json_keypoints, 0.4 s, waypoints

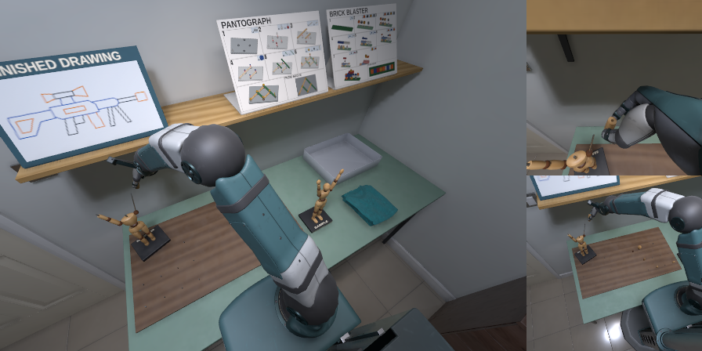R 661 332 390, 6 61 -79, 93 -33 -18, 5, tips 15 33 124, 16 61 125, 7 45 63. Base. Head -28 47. Camera 11 137 947, 61 -32 -73, -46 -89 0
{"arm": {"points": [654.2, 258.1, 484.8, 649.9, 335.7, 392.5, 673.0, 327.5, 387.9], "thumb": [15.5, 33.1, 124.1], "index": [15.5, 60.8, 124.7], "middle": [6.9, 45.2, 63.2]}, "base": [0.0, 0.0, 0.000], "head": [-0.481, 0.818]}

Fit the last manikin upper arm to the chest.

{"arm": {"points": [658.3, 265.7, 489.9, 656.4, 343.3, 397.8, 674.9, 336.8, 394.1], "thumb": [16.3, 42.1, 121.7], "index": [16.6, 52.7, 122.7], "middle": [6.9, 44.7, 63.4]}}
